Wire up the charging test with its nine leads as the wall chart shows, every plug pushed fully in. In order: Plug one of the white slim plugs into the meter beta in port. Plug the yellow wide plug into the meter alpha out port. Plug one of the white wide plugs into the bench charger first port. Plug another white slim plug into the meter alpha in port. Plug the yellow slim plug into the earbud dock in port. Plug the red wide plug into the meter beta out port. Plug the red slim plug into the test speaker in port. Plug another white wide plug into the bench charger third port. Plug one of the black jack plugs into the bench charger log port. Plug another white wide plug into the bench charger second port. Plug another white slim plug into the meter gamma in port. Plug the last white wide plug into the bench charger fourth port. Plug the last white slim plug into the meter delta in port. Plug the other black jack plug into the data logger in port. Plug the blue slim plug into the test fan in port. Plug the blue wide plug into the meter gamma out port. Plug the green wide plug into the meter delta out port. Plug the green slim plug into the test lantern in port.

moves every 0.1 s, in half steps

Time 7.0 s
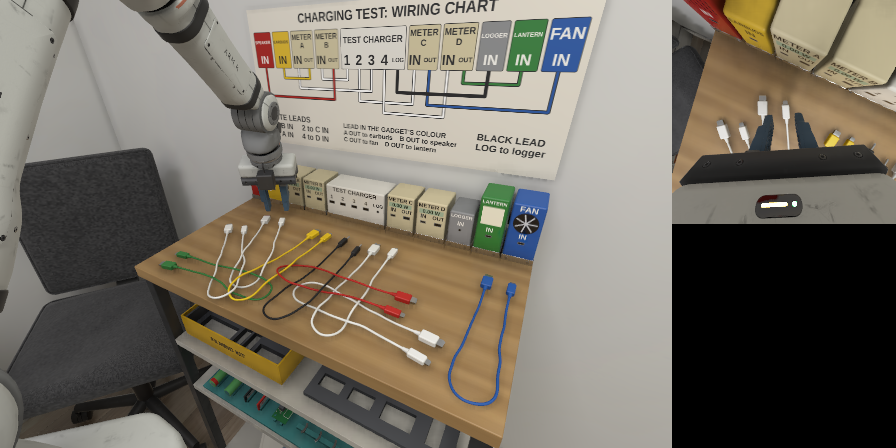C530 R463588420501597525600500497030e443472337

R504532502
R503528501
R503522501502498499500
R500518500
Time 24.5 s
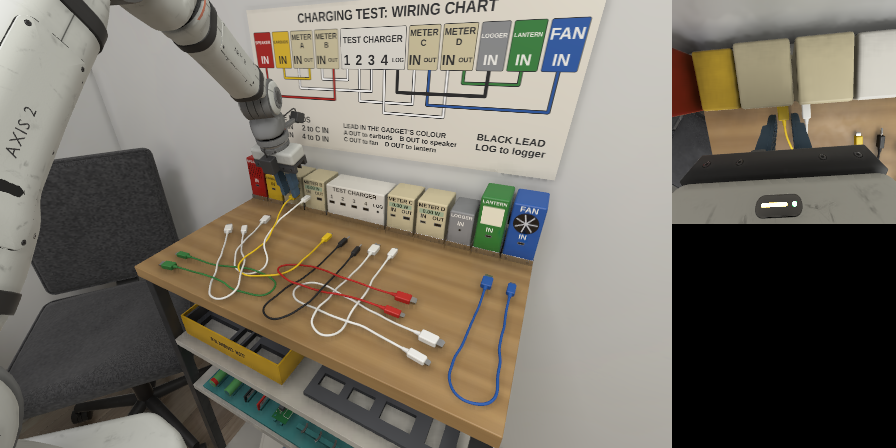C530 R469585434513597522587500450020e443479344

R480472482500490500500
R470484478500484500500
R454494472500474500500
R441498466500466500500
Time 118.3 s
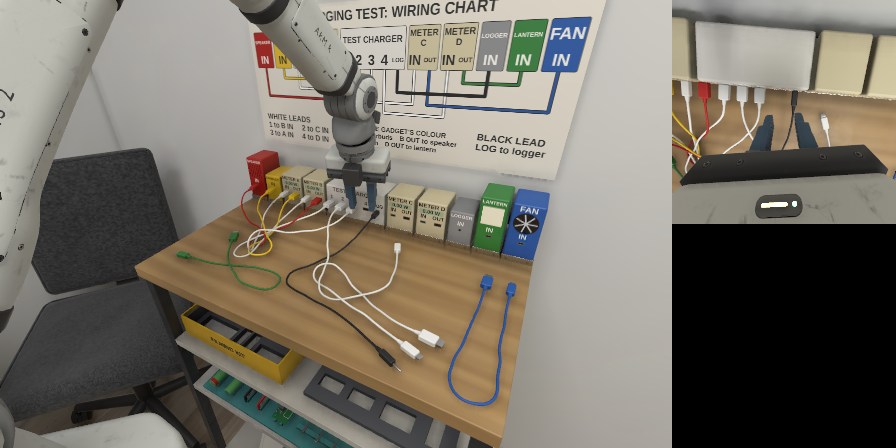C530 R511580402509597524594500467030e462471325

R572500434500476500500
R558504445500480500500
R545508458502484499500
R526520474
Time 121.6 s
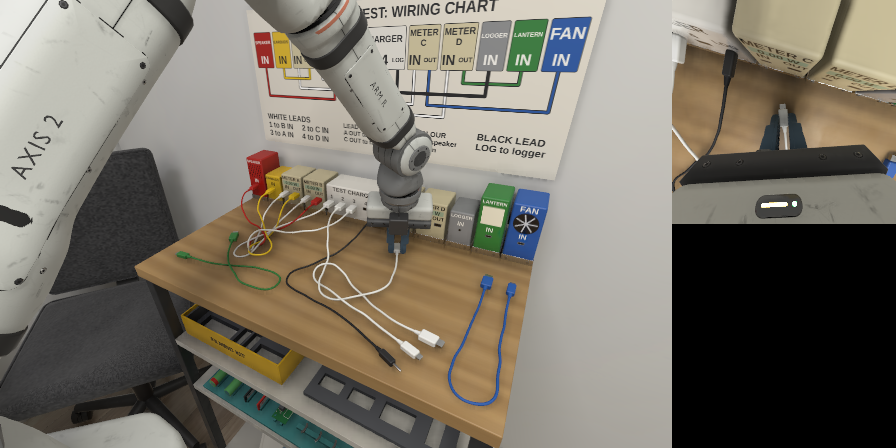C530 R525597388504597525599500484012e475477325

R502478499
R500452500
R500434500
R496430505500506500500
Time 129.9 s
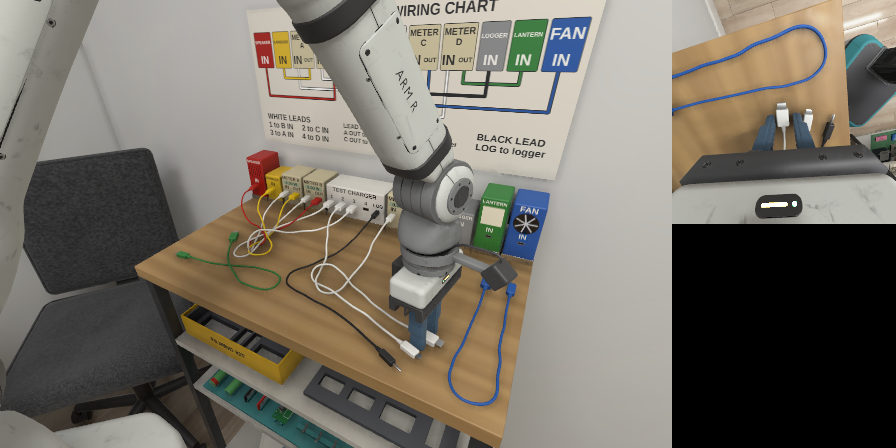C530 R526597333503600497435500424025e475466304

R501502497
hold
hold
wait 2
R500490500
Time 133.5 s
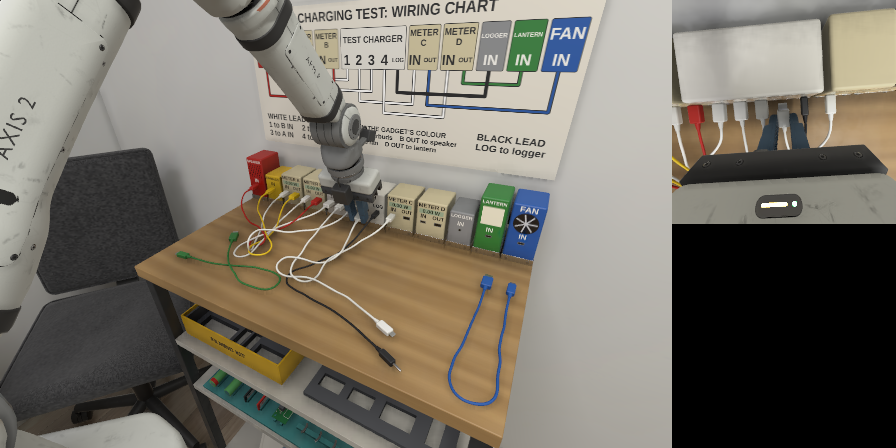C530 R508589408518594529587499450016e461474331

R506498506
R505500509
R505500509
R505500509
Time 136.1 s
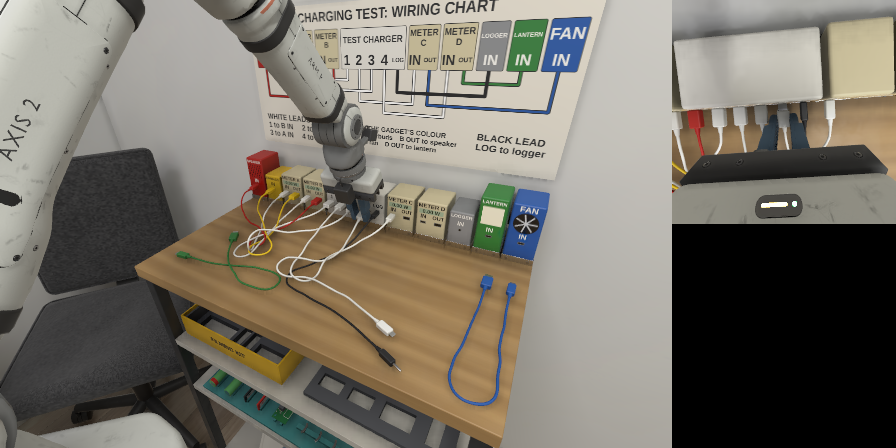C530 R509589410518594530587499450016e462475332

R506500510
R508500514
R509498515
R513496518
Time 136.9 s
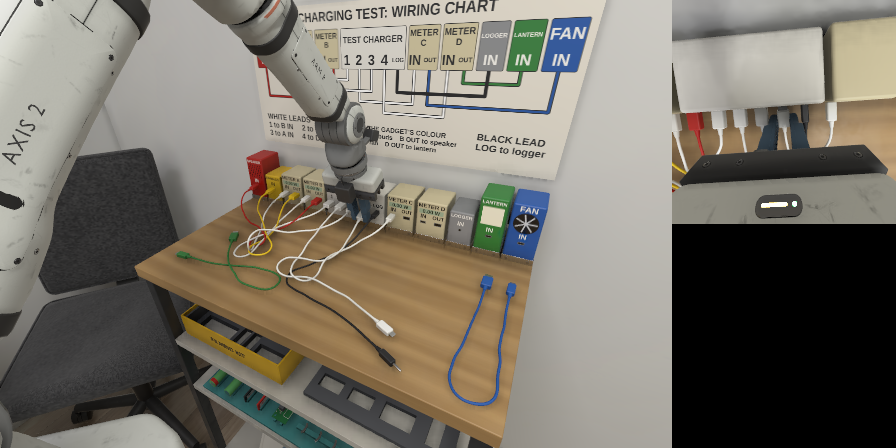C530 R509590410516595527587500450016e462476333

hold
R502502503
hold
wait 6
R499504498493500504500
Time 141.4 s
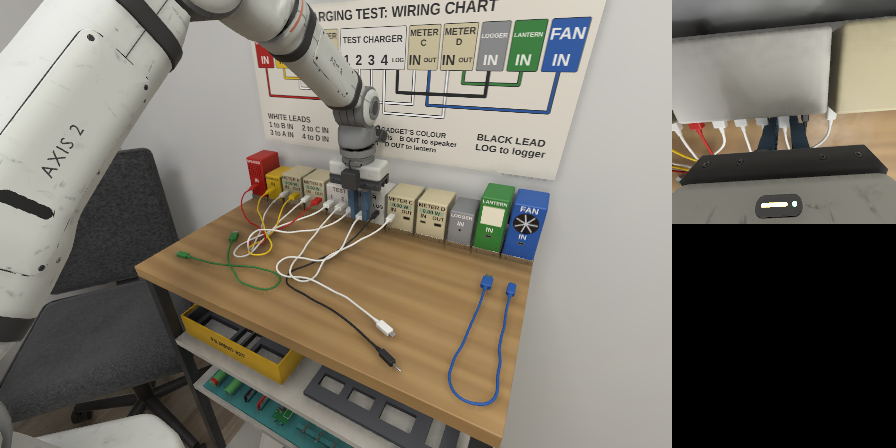C530 R509589409502600504587500450016e466484339

R502502503503500498500
hold
hold
hold
hold
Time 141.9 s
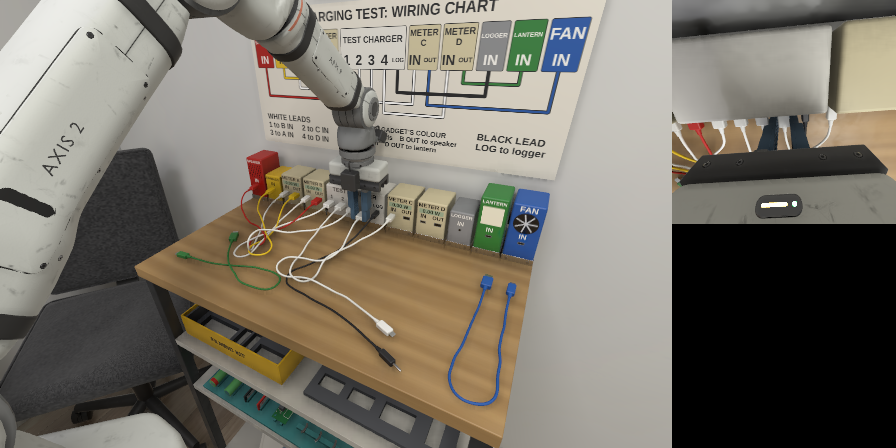C530 R509590409503600505586500450016e466483339

hold
R503498505503500498500
hold
R505500504
R503500505
R501498506
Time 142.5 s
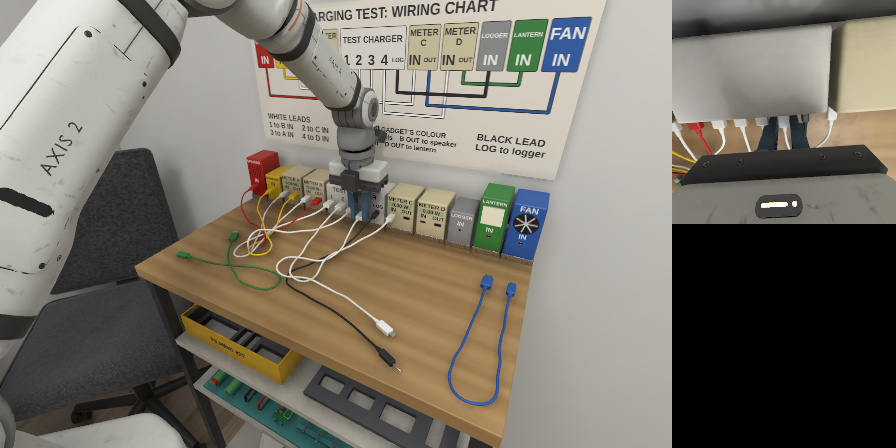C530 R509590409503600505587500450016e466483339

hold
R503496505
hold
R505496504
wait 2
R508498505
R505500504
hold
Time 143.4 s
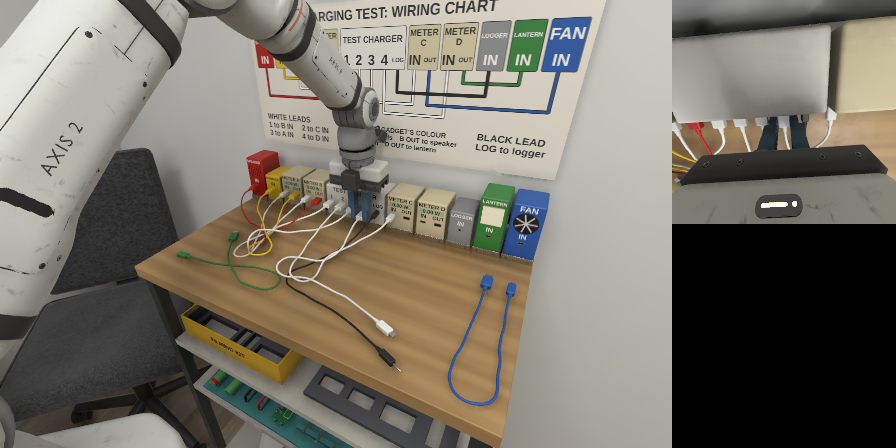C530 R509590409503600505587500450016e466483339

R503502505
R501502506
R500502507
R500500507
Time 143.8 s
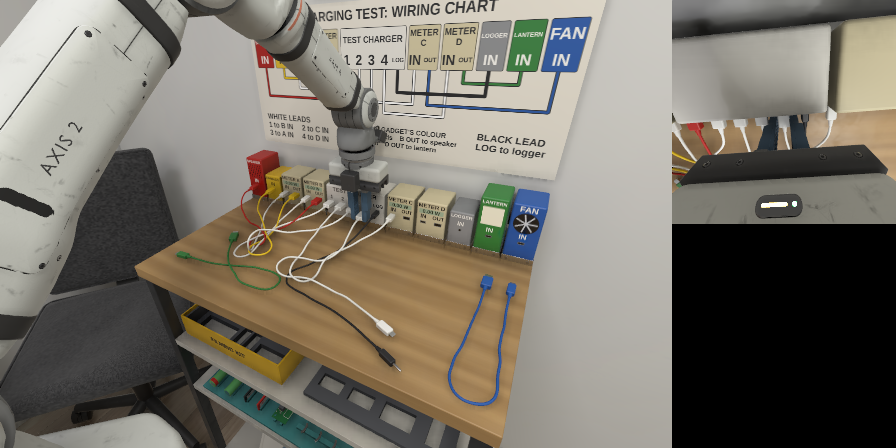C530 R509590409504600505586500450016e465483339

R500498507
R500498507
R500496507
R500494507
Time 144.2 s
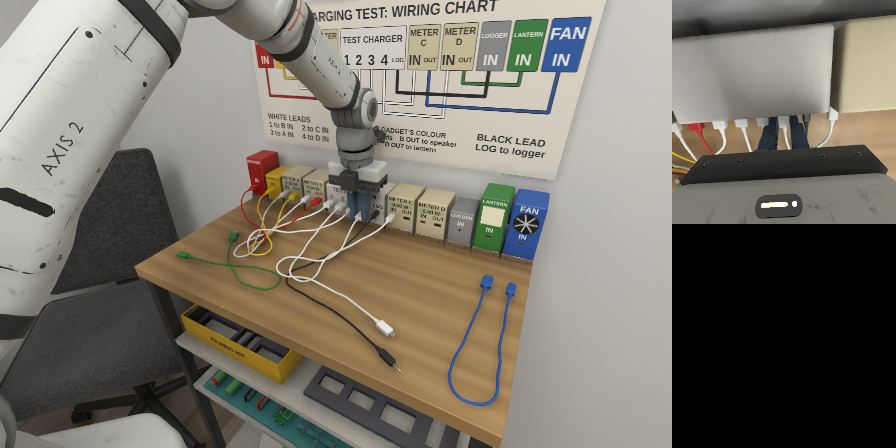C530 R508590409504600505586499450016e465483339

R503492505
R505492504
R507494503
R509494504
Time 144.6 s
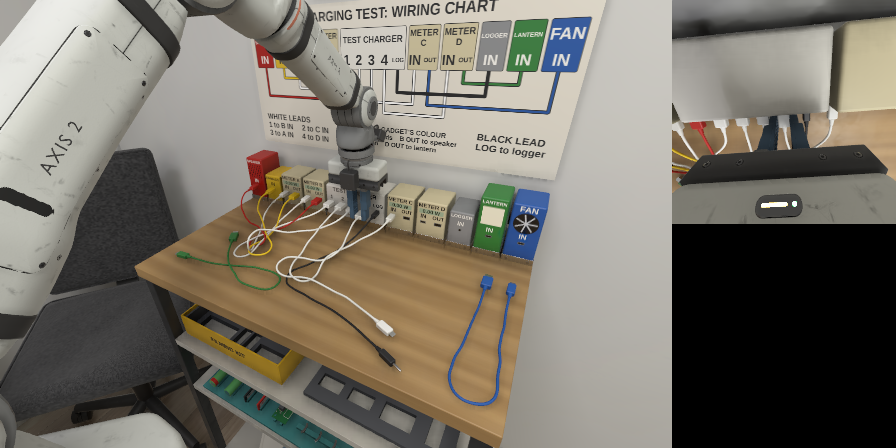C530 R508589409503600505587500450016e465483339

R510496501
hold
R508502502
R505502504502500499500
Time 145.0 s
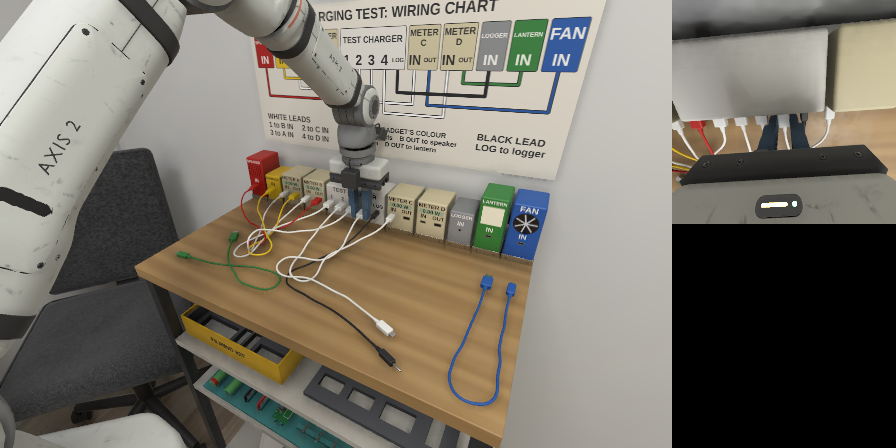C530 R509588409503600506587500450016e466482338

R503500505
R501500506503500501500
hold
hold
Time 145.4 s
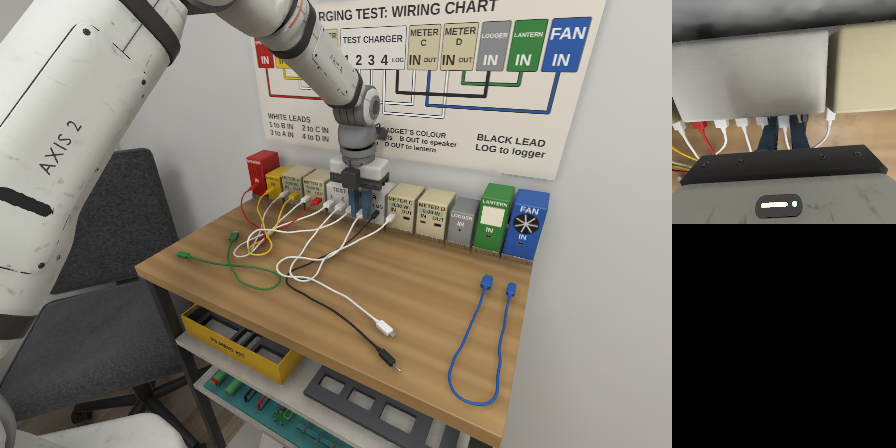C530 R509588410503600507587501450016e466482338

R502500503501500502500
R503500505
R504498507
R505500509503500498500
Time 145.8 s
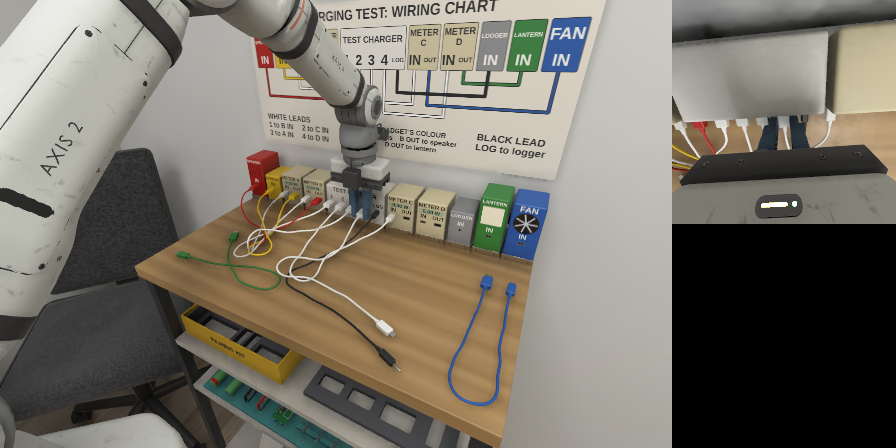C530 R509588410501600507587502450016e466483338

R506500510
hold
R506498513502498499500
hold
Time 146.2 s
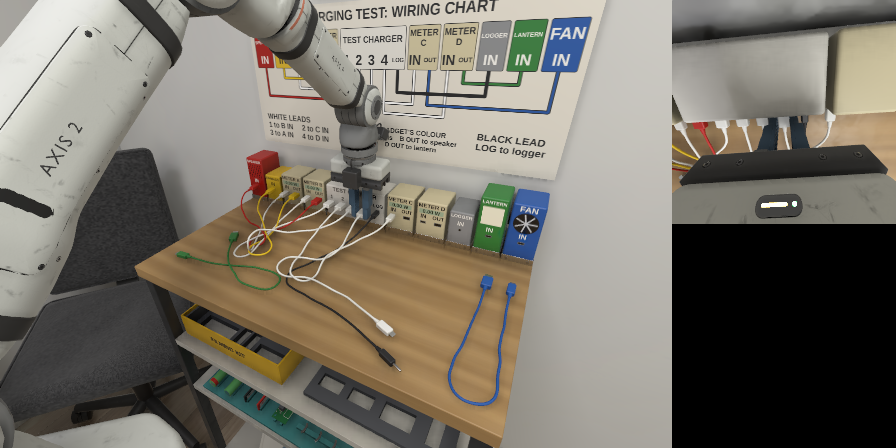C530 R509588410502600507587502450016e466483339

R506498513502500499500
R506498513502500499500
hold
R507500512502500499500
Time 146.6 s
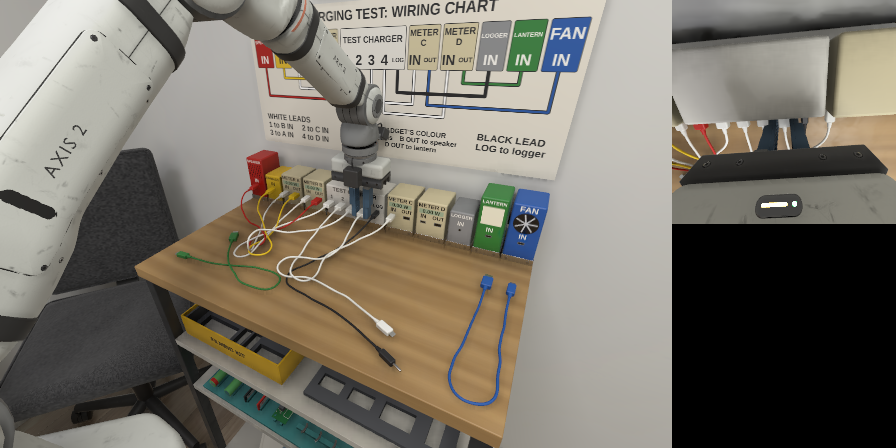C530 R509588410501600505587502451016e466484339

R507500512500500500500
R508500514
R508500514502500499500
R505500509500500500500
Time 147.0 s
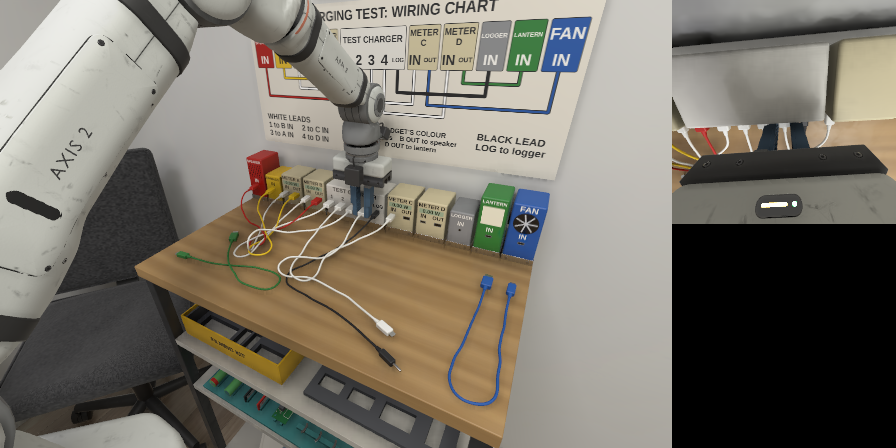C530 R510588411500600504587502450016e467485340

R505498509
R506498510
R506500513502498499500
hold
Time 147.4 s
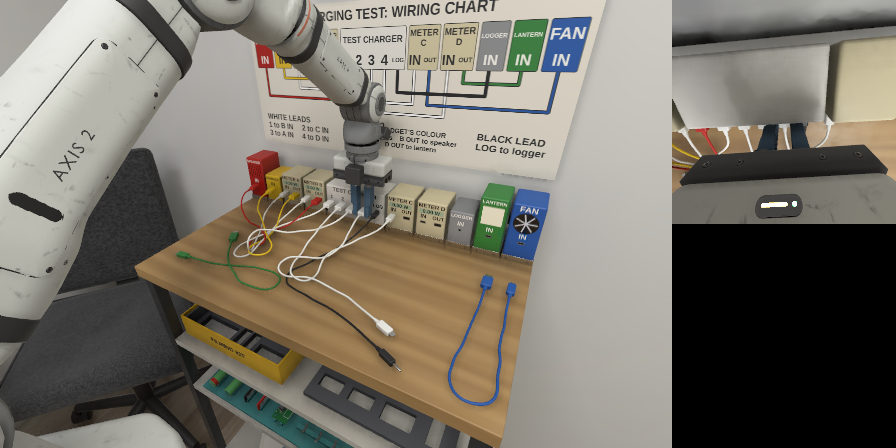C530 R510588411499600502587502451016e467486341

R506500513502500499500
R501502502500500500500
hold
hold
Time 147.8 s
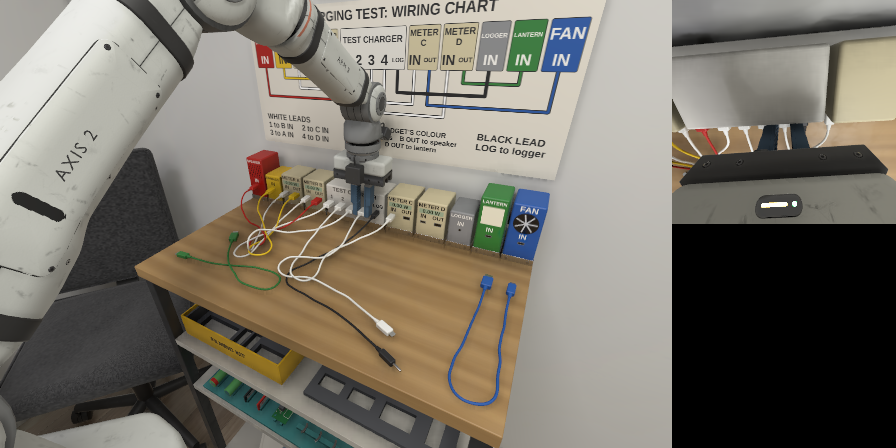C530 R510588411499600502587502450016e467486341

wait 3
R500502500
hold
R499502498
hold
hold
R499502498498500501510
R499502498498500501504
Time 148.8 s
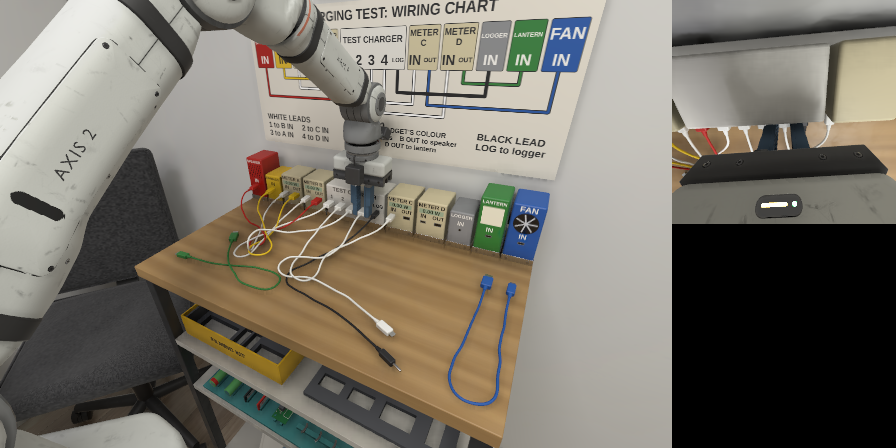C530 R510588411499600502587502451016e467486340

hold
hold
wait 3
R498486497
R495474491
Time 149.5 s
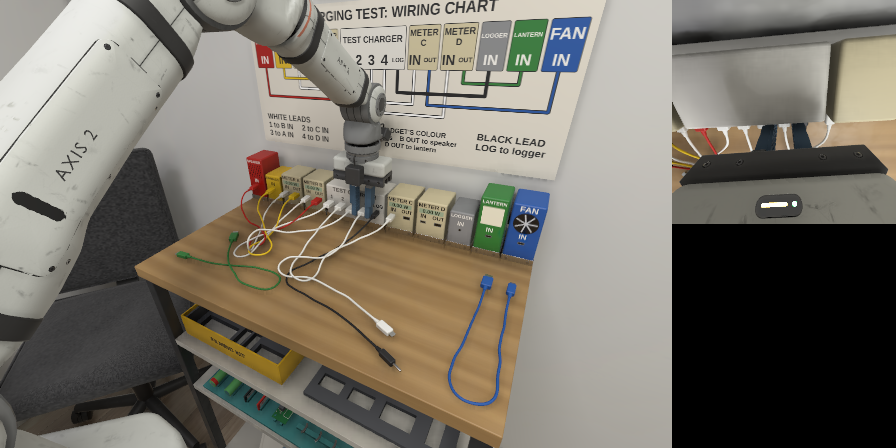C530 R510588411499600501587502451020e467486340

R493460485
R493458481502506499510
R495472470502518499500
R500488458503532498500
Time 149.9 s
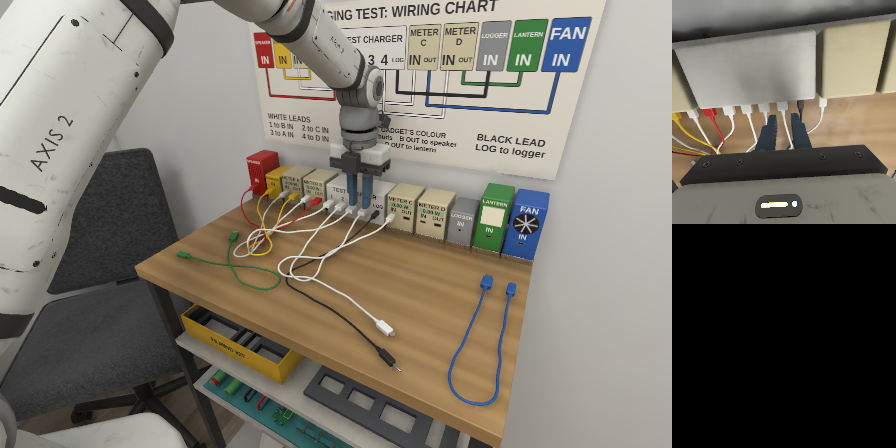C530 R508581407499600502584502446023e465479336

R506498437504550495500
R508498422506564494500
R508496410505572492500
R508498406504576491500
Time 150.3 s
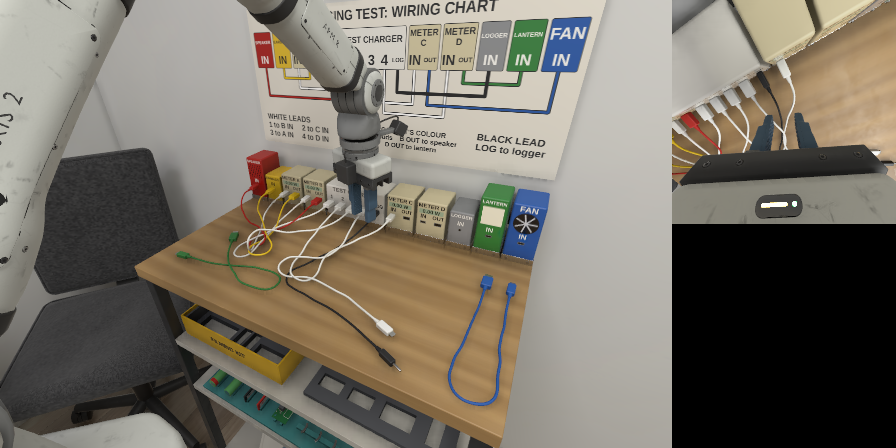C530 R509580392505600505555502417030e462471326

R508498403502578492500
R508498403502578492500
R508498403501578490500
R506498403498578489500
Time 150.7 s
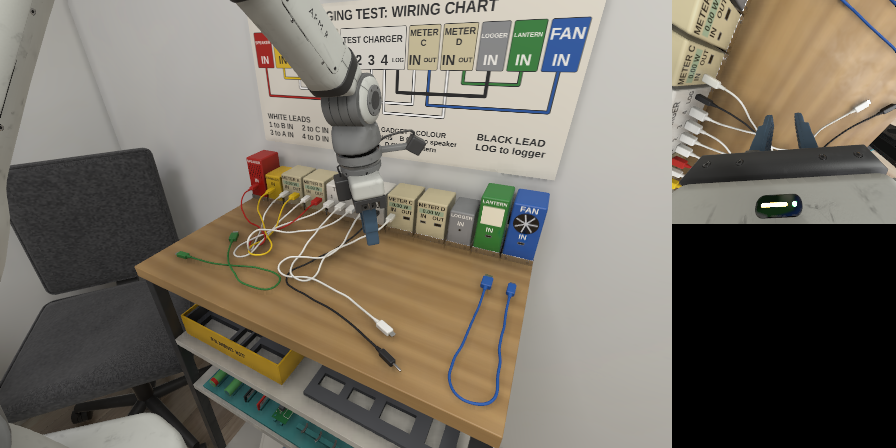C530 R511580372514599502504502400030e459463315

R507498401496578490500
R507498401495578491500
R507500401495576491500
R504500404493574493500
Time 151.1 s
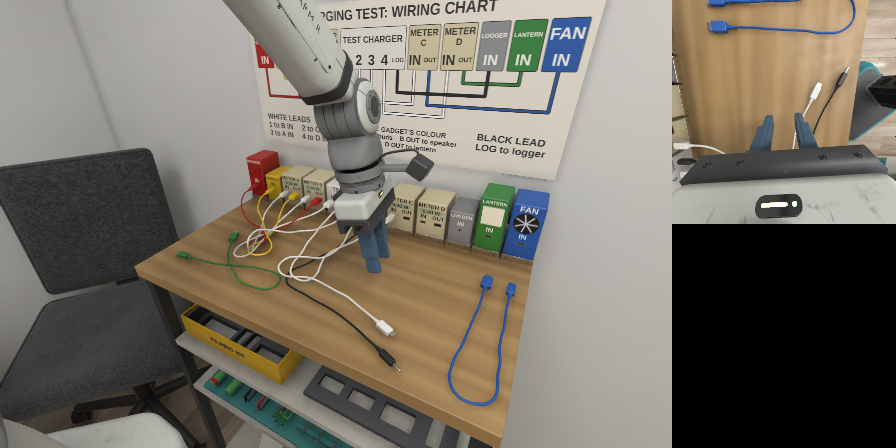C530 R512580352518598491452501412030e457459308

R504500415493566493500
R503506432494552494500
R501516457495534496500
R500526477497518499500
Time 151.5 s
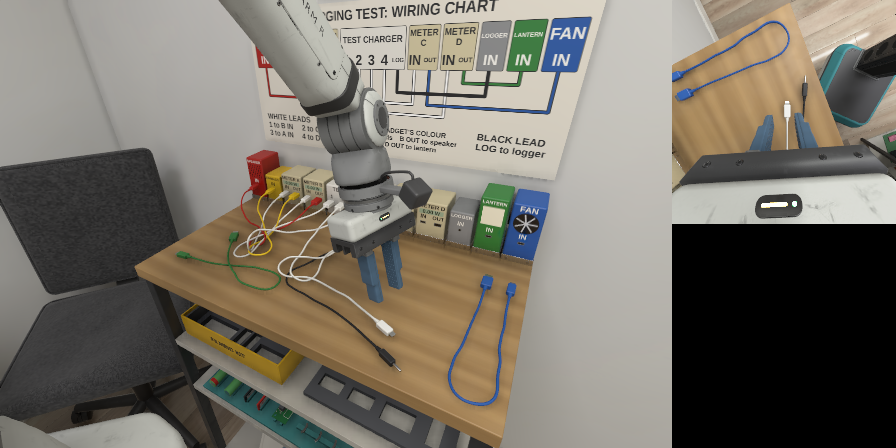C530 R513581338517597481423501436030e457458304

R499526491
R501520497500502500500
hold
hold
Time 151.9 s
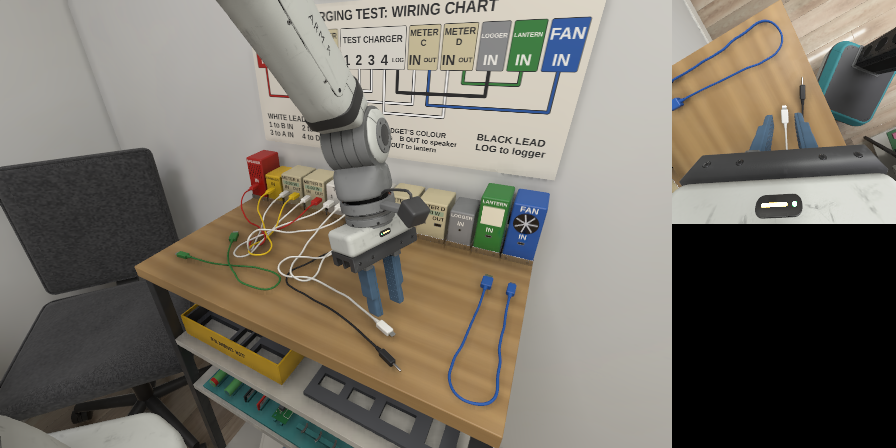C530 R513585337516597480421500439030e459459306

hold
R498514501
R496528505500502500500
R494536506498504501500
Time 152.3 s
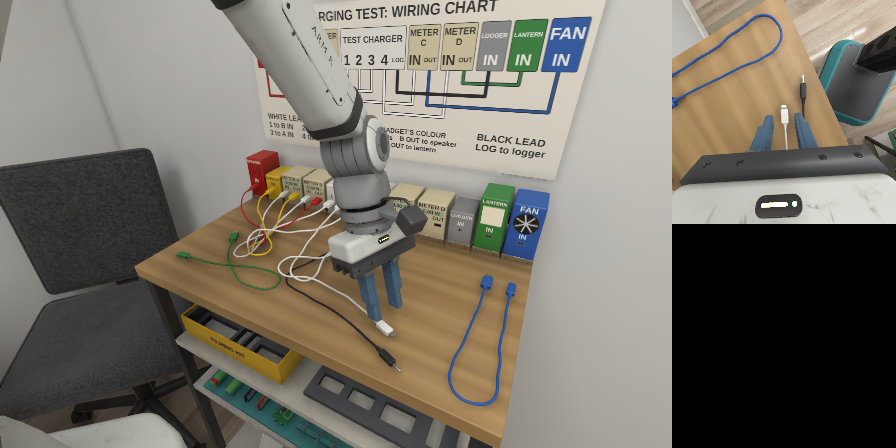C530 R513588337516597480421500439030e461461307

R495536508500504500500
R496532505
R497528502500502500500
R498520501
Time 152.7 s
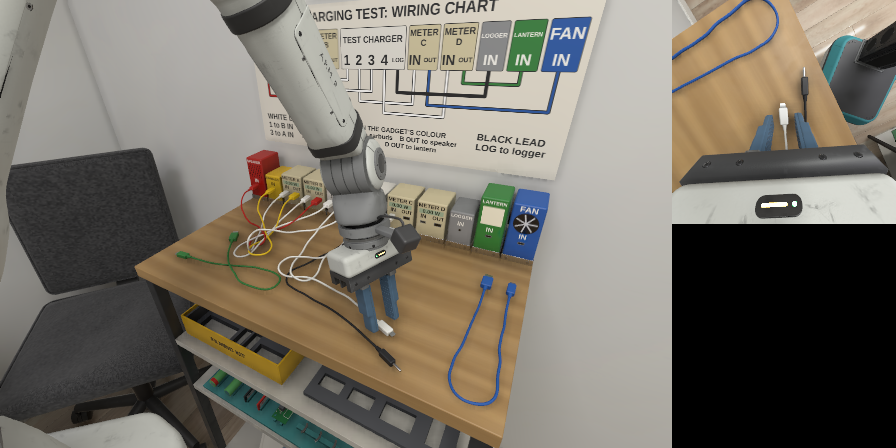C530 R512595338515597479419500441030e464464312

R498516501
R500508500
R500506500
hold
hold
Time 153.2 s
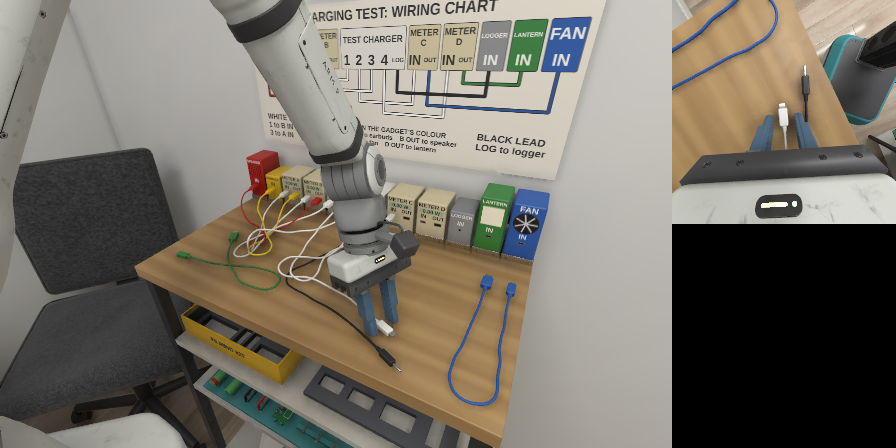C530 R512597338515597479419500441030e465465313

R500502500500500500470
hold
hold
hold
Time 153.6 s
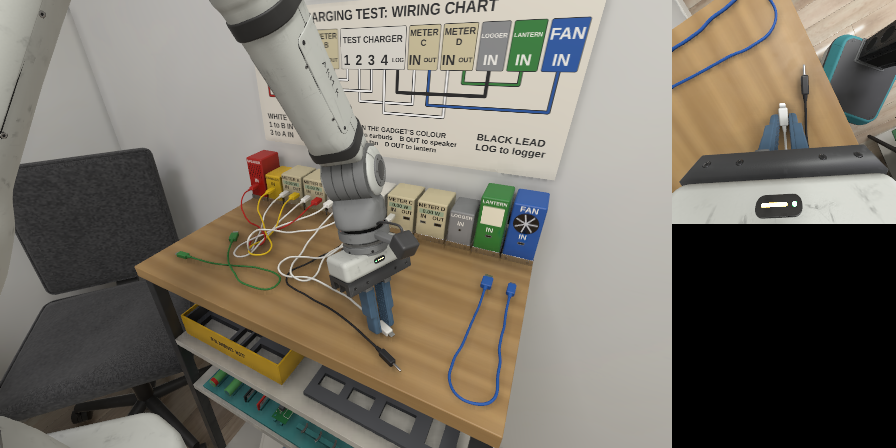C530 R511597338515597479419500441014e465465313

R503502501
hold
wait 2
R502488499
R502470499
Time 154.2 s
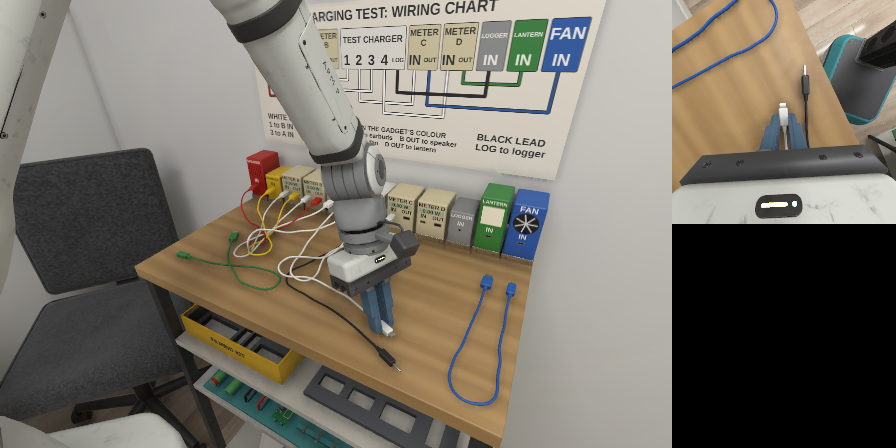C530 R512596338515597479419500441012e465464312

R500442500
R499426503500496500500
R505430511500486500500
R512450523500474500500
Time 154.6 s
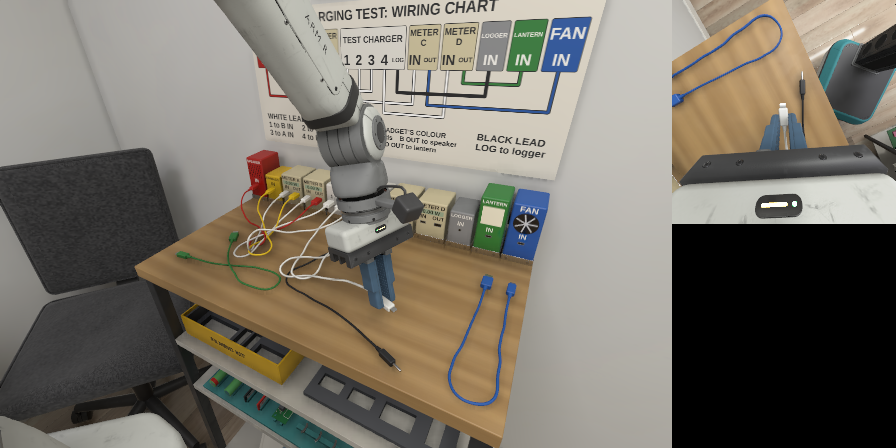C530 R512584339516597480421500438012e458459306

R521474538500456500500
R525492552500440500500
R529500562500428500500
R531500565500422500500
